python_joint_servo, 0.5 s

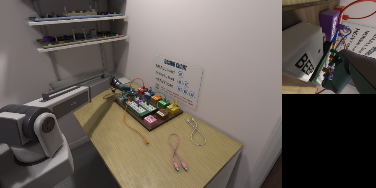R joints -34 77 270 -63 -100 35, 690 209 72, -36 -81 -46, 92 -39 -4, 6, tips 17 30 104, 18 67 105, 7 35 83, -8 31 78, -18 32 70. Torso joints 702. Base. Camera 45 -591 693, 60 63 -49, 72 -70 -3
arm.servo_j([-0.589, 1.343, 0.270, -1.105, -1.741, 0.605])
arm.gripper.move(0.006)
arm.move_thumb(0.017, 0.030, 0.104)
arm.move_index(0.018, 0.067, 0.105)
arm.move_middle(0.007, 0.035, 0.083)
arm.move_ring(-0.008, 0.031, 0.078)
arm.move_little(-0.018, 0.032, 0.070)
torso.move(0.702)
base.move(0.000, 0.000, 0.000)

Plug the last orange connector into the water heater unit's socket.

arm.servo_j([-0.641, 1.412, 0.278, -1.104, -1.817, 0.564])
arm.gripper.move(0.007)
arm.move_thumb(0.017, 0.029, 0.104)
arm.move_index(0.017, 0.066, 0.105)
arm.move_middle(0.007, 0.037, 0.087)
arm.move_little(-0.018, 0.032, 0.071)
